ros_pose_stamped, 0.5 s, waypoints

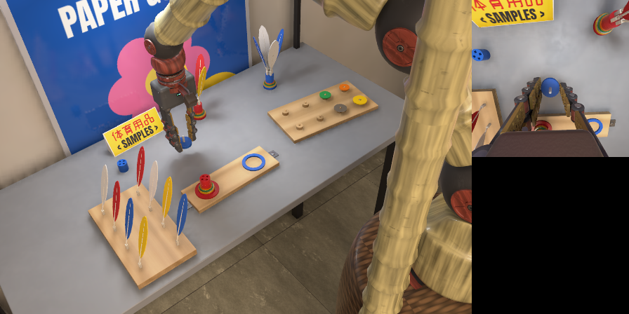R 639 311 68, 1 0 -100, 29 -96 0, 35. Base. Camera -275 441 873, 69 -20 -70, -34 -94 -7
pose: {position: {x: 0.6394, y: 0.3109, z: 0.0680}, orientation: {x: 0.989, y: 0.146, z: 0.003, w: 0.000}}
gripper: {position: 0.0353}
base: {forward: 0.0000, left: 0.0000, turn_left: 0.000}

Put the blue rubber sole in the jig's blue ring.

pose: {position: {x: 0.5575, y: 0.1942, z: 0.0722}, orientation: {x: 0.989, y: 0.146, z: 0.002, w: 0.001}}
gripper: {position: 0.0341}
base: {forward: 0.0000, left: 0.0001, turn_left: 0.000}
